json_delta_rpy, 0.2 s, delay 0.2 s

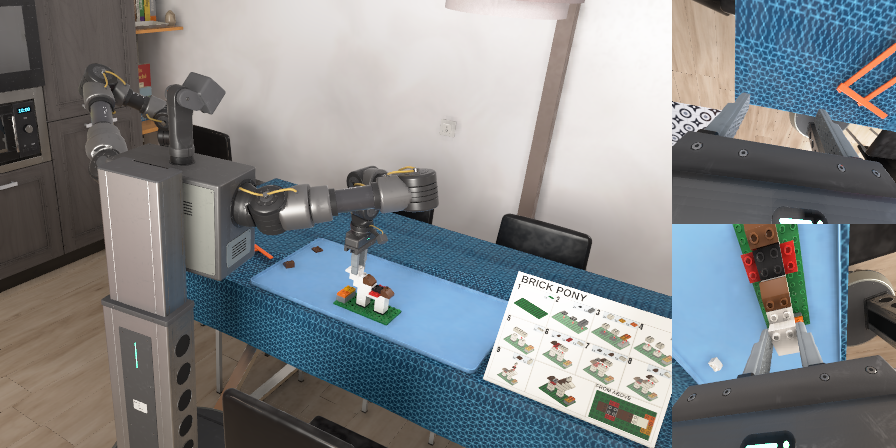R 360 -406 131, 0 0 -100, -99 16 0, 30. L 449 351 187, 0 0 -100, -17 -99 0, 85. Base. Camera -1214 -964 1025, 84 34 -41, 40 -91 7

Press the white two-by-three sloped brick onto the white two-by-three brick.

{"right": {"rotation": {"roll": -0.2, "pitch": -0.1, "yaw": 0.0}, "grip": 0.40}}
